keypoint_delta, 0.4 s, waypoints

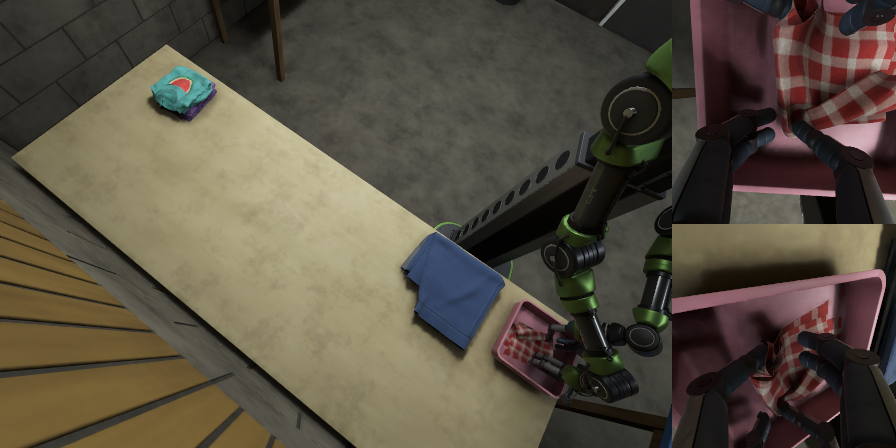R 740 1073 -56, -33 89 32, -71 -46 54, 29, tips 0 -24 145, 12 22 147, -12 22 147. L 819 1078 17, -12 98 -17, -80 1 60, 16, tips 0 17 145, 12 -16 147, -12 -16 146. Base. Camera 1113, 8 93 35, 100 -8 0

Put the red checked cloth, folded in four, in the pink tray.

R497484500520506488510509494t500499500i500500500m500501500 L503490502495499500503499496t500501501i500500500m500499500 B500500500
